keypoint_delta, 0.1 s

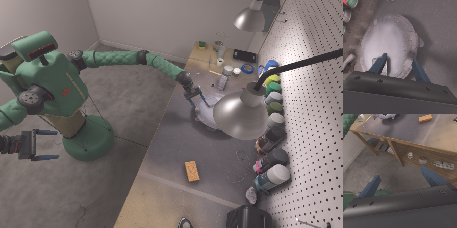R -497 728 360, 69 63 35, 38 9 -92, 110. L 229 859 749, 57 76 -32, -82 55 -15, 67. Camera 985, 4 80 61, 100 -5 0

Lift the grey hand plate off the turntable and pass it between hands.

R499500500501499500501499500 L525497531453509461526489502
